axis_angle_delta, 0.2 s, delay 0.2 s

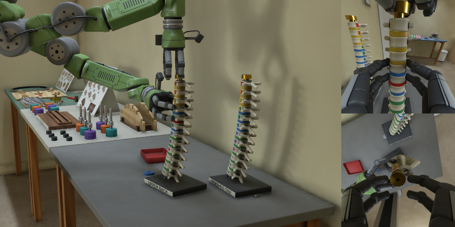R 600 -302 348, 0 0 -100, -19 -98 0, 35, tips 18 -26 131, 18 26 131, -18 26 131, -18 -26 131. L 615 -296 248, 30 -94 -17, -95 -30 0, 29, tips 18 22 146, 18 -23 146, -18 -24 146, -18 23 146. Base. Camera 213 -1713 520, 25 95 -19, 97 -26 -1

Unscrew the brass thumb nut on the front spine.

right position: 0.1 0.0 0.0; rotation: 0.02 -0.01 1.00 0.2; gripper: 2.9; thumb: 0.0 0.4 0.0; index: 0.0 -0.5 0.0; middle: 0.0 -0.4 0.0; ring: 0.0 0.5 0.0
left position: 0.0 0.0 -0.1; gripper: 1.4; thumb: 0.0 -1.5 -0.6; index: 0.0 2.2 -0.8; middle: 0.0 2.2 -0.8; ring: 0.0 -2.1 -0.8
base: 0.0 0.0 0.0
